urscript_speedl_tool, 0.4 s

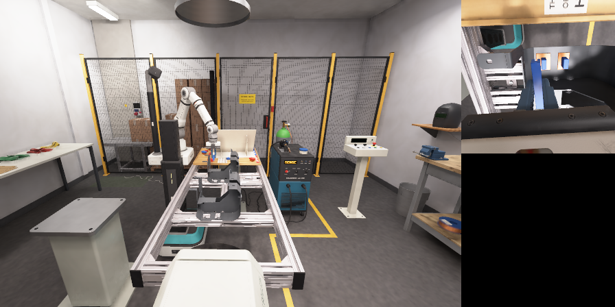R -138 486 1485, 1 100 0, 100 -1 4, 13. Base. Camera 638, 0 30 96, 100 0 0

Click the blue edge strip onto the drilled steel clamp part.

speedl(in_tool([-0.025, -0.066, 0.106, 0.00, -0.01, 0.10]), a=5)
rq_move(255)
set_base([0.000, 0.000, 0.000])
